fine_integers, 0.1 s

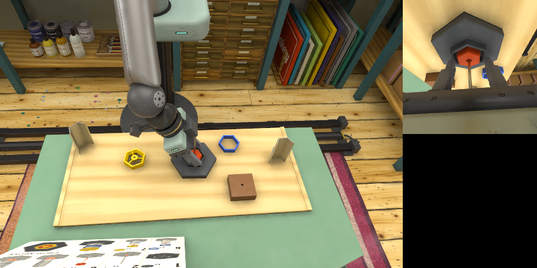R 615 136 788, 1 49 -87, -100 3 0, 50. Camera 1034 85 1401, -61 9 -78, 8 100 5
61548,13581,78803,-19026,19639,4955,4960

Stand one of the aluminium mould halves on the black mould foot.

61527,12995,79703,-19028,19640,4944,4960
